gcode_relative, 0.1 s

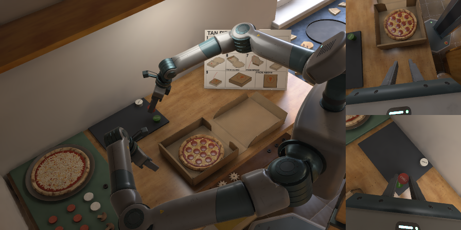R 820 -75 93, 38 16 -91, 39 -92 1, 38. L 607 213 120, -15 -40 -91, -93 36 0, 38. Base. Camera -31 844 1279, 44 -55 -71, -83 -55 -9

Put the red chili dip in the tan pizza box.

T1 G91 G1 X-16.2 Y8.6 Z0.7 A0.2 B0.2 C3.8 S35.2
